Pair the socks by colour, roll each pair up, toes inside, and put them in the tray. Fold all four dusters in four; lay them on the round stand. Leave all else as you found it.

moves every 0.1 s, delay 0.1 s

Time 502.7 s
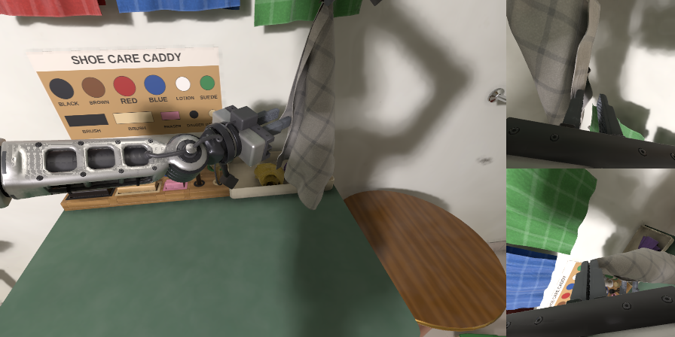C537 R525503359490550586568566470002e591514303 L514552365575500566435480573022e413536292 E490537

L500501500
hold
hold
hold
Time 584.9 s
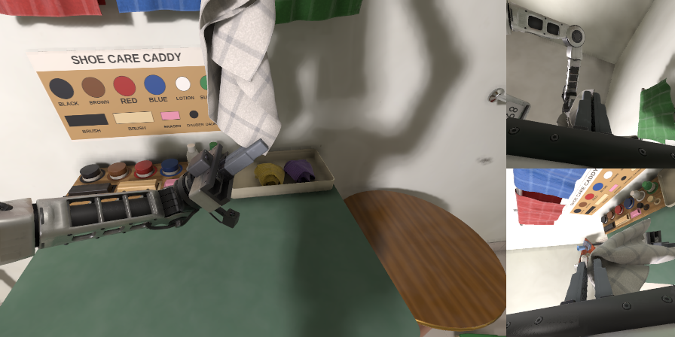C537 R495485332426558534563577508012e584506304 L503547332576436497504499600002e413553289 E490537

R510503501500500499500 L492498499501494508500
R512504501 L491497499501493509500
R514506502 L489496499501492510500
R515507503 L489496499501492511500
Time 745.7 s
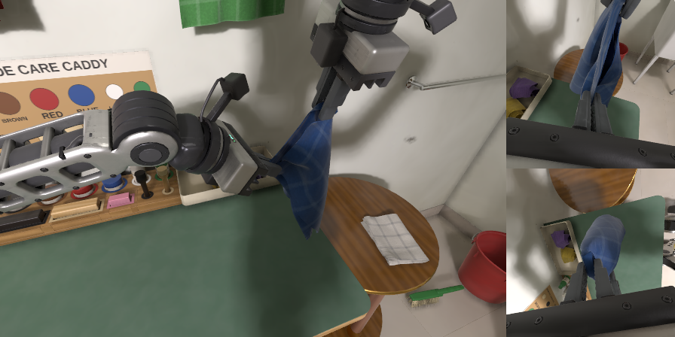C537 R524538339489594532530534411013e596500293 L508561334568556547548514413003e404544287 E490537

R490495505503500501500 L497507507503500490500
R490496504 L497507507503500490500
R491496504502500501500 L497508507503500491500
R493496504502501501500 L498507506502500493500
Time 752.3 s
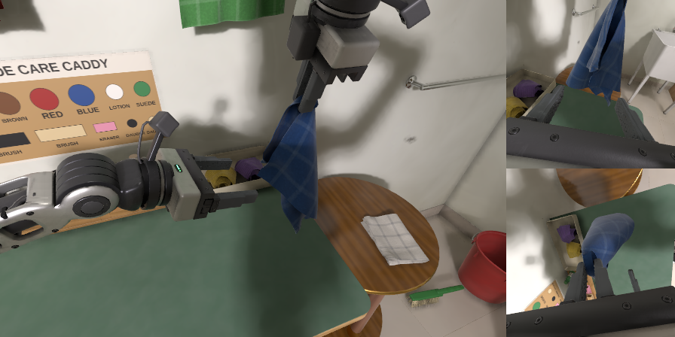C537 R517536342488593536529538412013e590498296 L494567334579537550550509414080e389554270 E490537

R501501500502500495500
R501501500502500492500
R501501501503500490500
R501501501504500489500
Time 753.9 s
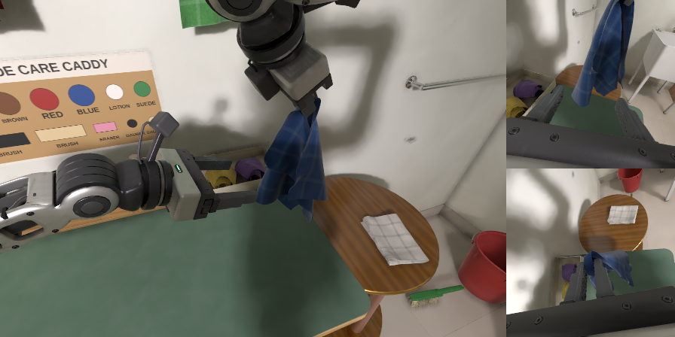C537 R519538343543574552550528418013e566487299 L494567334579537550550509414080e389554270 E490537

R500499500502500494500e488491494
hold
hold
hold
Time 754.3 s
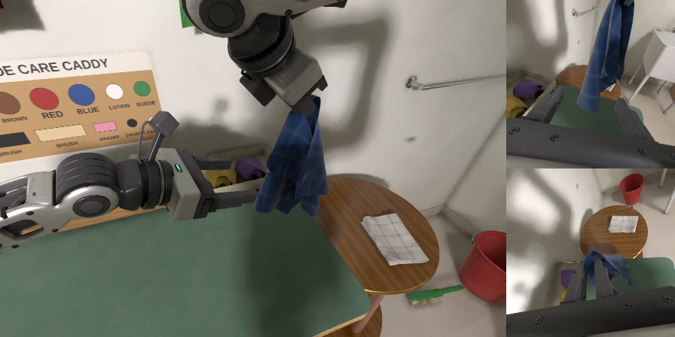C537 R519537343548570553552526419013e561483297 L494566334579537550550509414080e389554270 E490537

hold
hold
hold
hold
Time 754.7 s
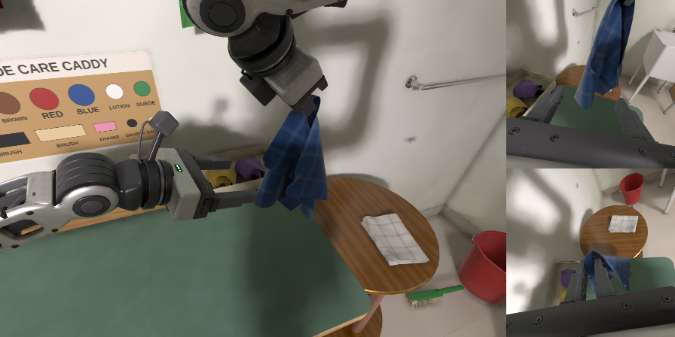C537 R519537343548570553552526419013e561483297 L494566334579537550550509414080e389554270 E490537

hold
hold
hold
hold
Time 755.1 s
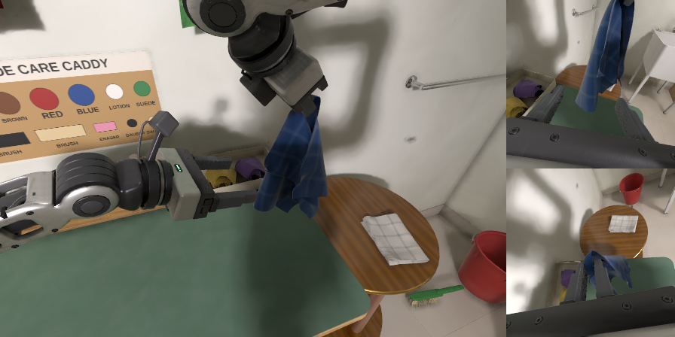C537 R519537343548570553552526419013e561483297 L494566334579537550550509414080e389554270 E490537

hold
hold
hold
hold
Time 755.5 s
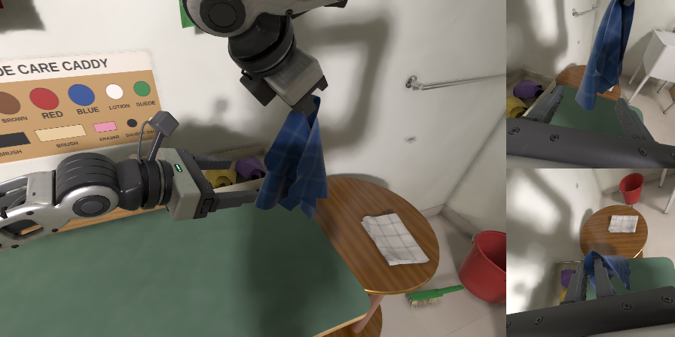C537 R519537343548570553552526419013e561483297 L494566334579537550550509414080e389554270 E490537

hold
hold
hold
hold
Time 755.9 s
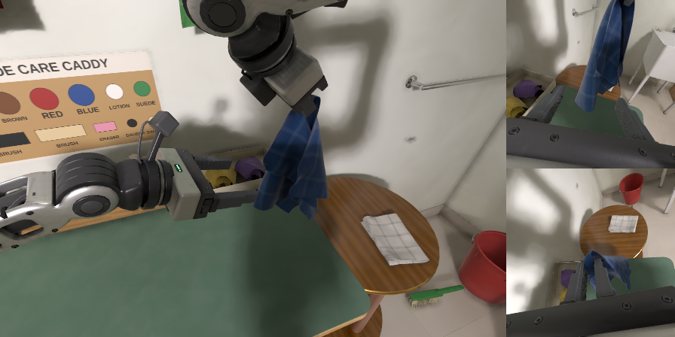C537 R519537343548570553552526419013e561483297 L494566334579537550550509414080e389554270 E490537

hold
hold
hold
hold
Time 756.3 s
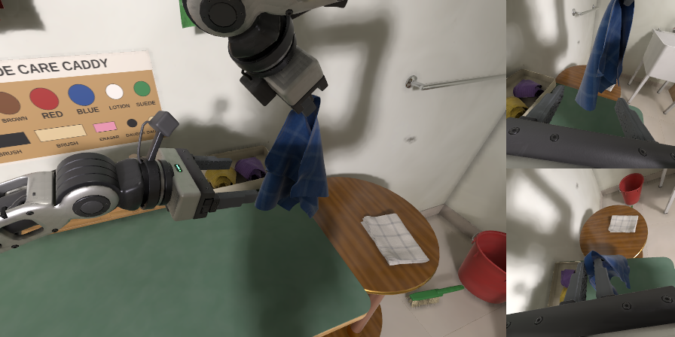C537 R519537343548570553552526419013e561483297 L494566334579537550550509414080e389554270 E490537

hold
hold
hold
hold
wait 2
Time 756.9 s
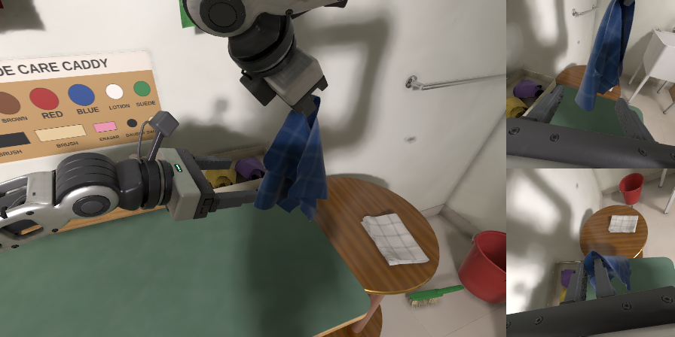C537 R519537343548570553552526419013e561483297 L494566334579537550550509414080e389554270 E490537

hold
hold
hold
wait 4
R500500500499500502500
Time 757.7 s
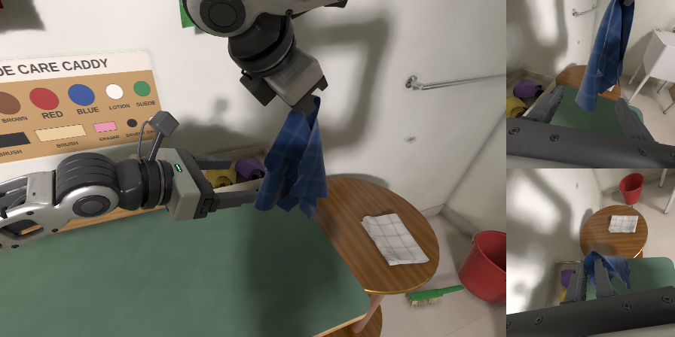C537 R519537343548570553552526419013e561483297 L494566334579537550550509414080e389554270 E490537

R500500500498500504500
R500500500498500507500
R499500500497500510500
R499501500496500512500
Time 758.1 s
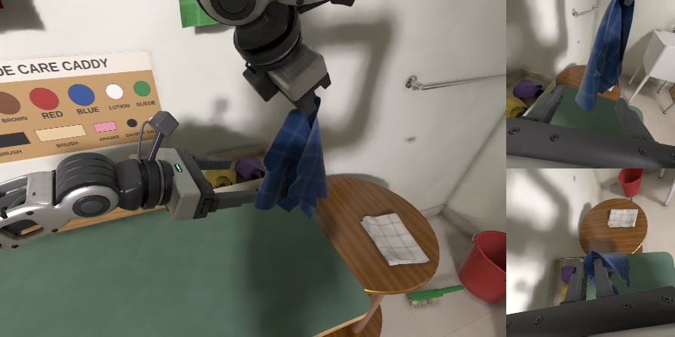C537 R519537343542575551550528418013e564484297 L494566334579537550550509414080e389554270 E490537

R500500500496500512500
R500500499497500512500
R499500499497500512500
R499499500496500512500e517504497
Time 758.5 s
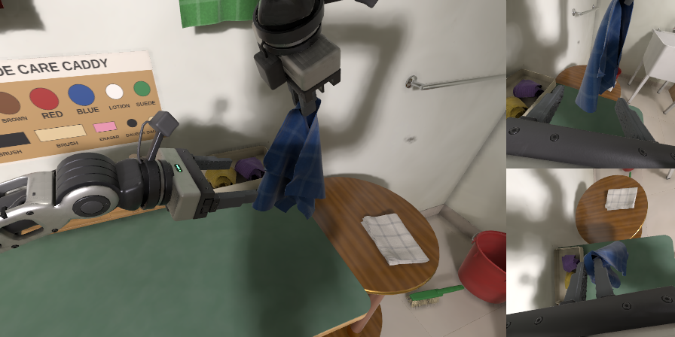C537 R519537342526585547544533416013e574487297 L494566334579537550550509414080e389554270 E490537

R499499500496500512500
R499499500496500512500
R499500499496500512500
R499499500497500512500
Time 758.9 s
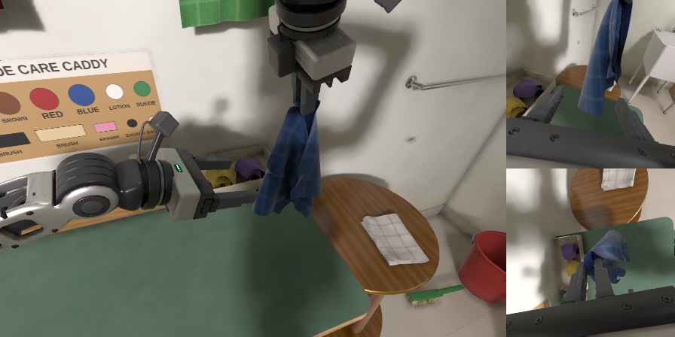C537 R518537342512590542538535414013e579489296 L494567334579537550550509414080e389554270 E490537

R499498500497500512500
R499499499496500511500
R499499500497500511500
R499499500498500509500
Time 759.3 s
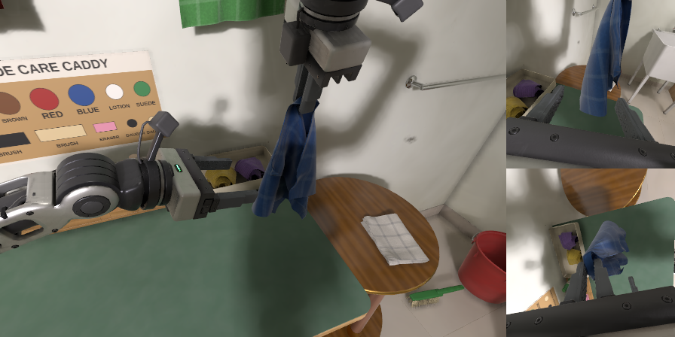C537 R518537342496593537532537413013e586493295 L494567334579537550550509414080e389554270 E490537

R500499500498499506500
hold
hold
hold
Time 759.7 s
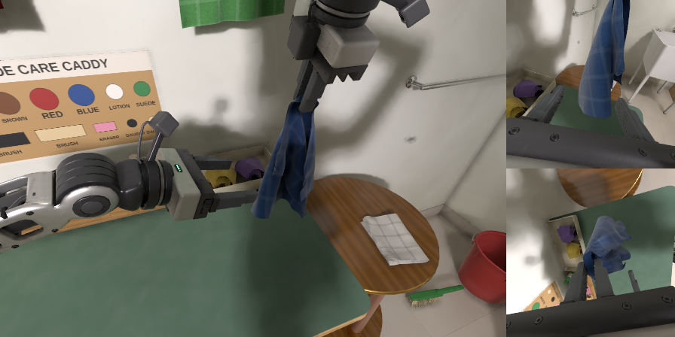C537 R518536342488593535530537412013e590496295 L494567334579537550550509414080e389554270 E490537

hold
hold
hold
hold
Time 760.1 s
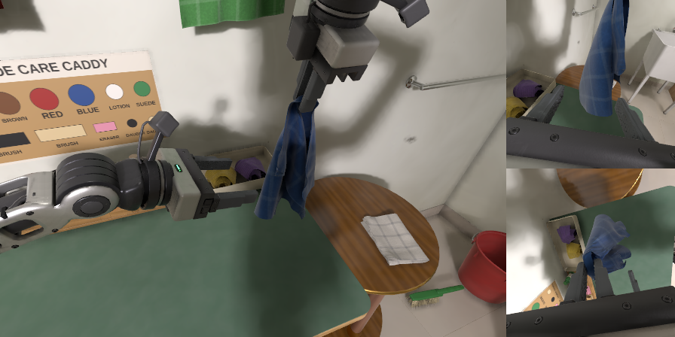C537 R518536342489593535530537412013e590496295 L494567334579537550550509414080e389554270 E490537

hold
hold
hold
hold
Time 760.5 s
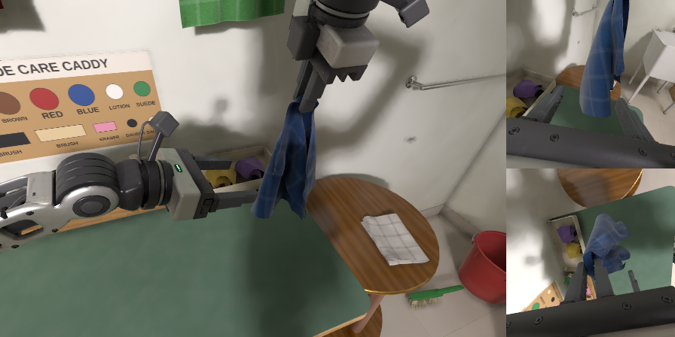C537 R518536342489593535530537412013e590496295 L494567334579537550550509414080e389554270 E490537

hold
hold
hold
hold
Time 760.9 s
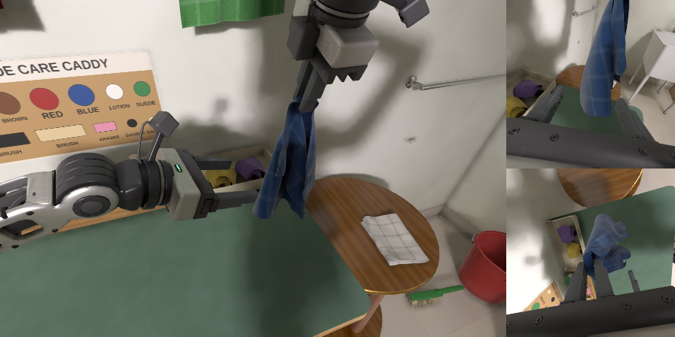C537 R518536342489593535530537412013e590496295 L494567334579537550550509414080e389554270 E490537

hold
hold
L500500500501500500464
R498499500 L499500499503500502500
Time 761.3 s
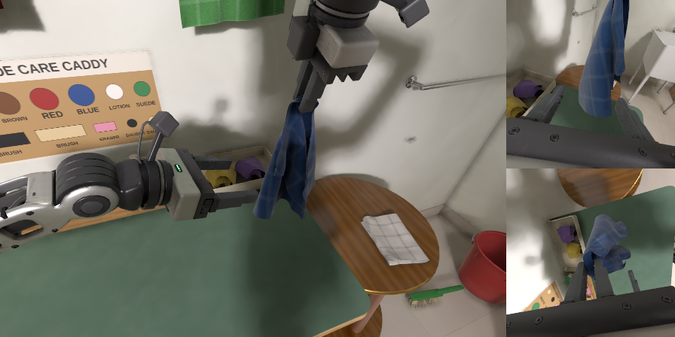C537 R518536342489593535530537412013e590496295 L494567334579537550550509414079e389554270 E490537

R497498501 L498500497506500504500
R495496502 L496500496510499505500
R494496502 L495501495513499507500
R493496502 L494501495515500508500
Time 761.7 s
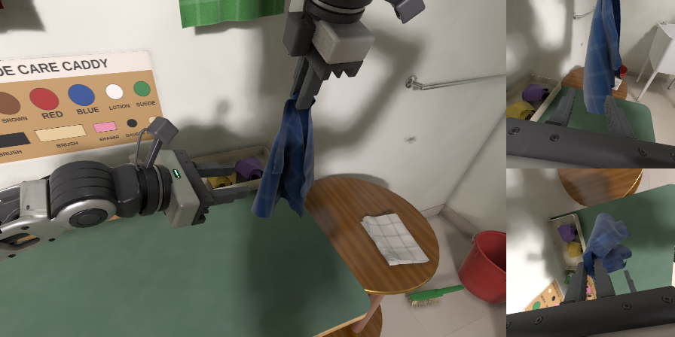C537 R516535343489593535530537412013e588495295 L492567332575535556550525417044e388556268 E490537

R493495503 L494500495515500509500
R493495503 L495500494516500509500
R493495503e492494500 L495500495516500508500
R493495503 L495500495515500508500
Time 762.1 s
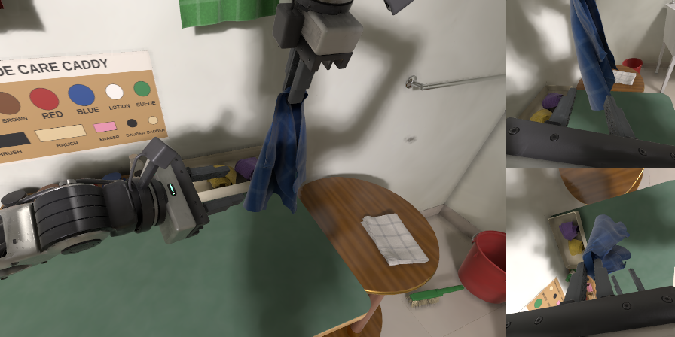C537 R512533344489593535530537412013e584493296 L490567330571530563545550426044e386560264 E490537

R492494503 L496500495516500509500
R492494503 L497500496516499509500
R493495503 L496500496515499509500
R493495503 L496499496516500508500
